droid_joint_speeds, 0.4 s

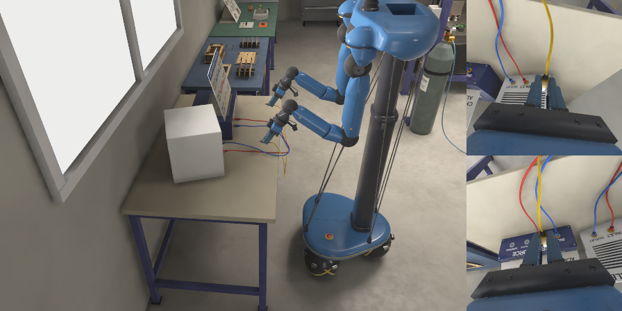R joints -4 -7 130 -2 -93 3, 473 -201 194, 50 0 -87, 1 100 0, 15. L joints -3 -7 130 -2 -93 2, 472 198 196, 50 0 -87, 0 100 1, 15. Torso joints 746. Base. Camera 351 1820 1269, 15 -80 -58, -99 -15 -4

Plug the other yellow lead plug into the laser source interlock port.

[0.03, 0.01, -0.02, 0.02, 0.01, -0.02, 1.00, -0.03, 0.01, -0.01, -0.02, 0.00, 0.02, 1.00, 0.000, -0.001, 0.002, 0.001]
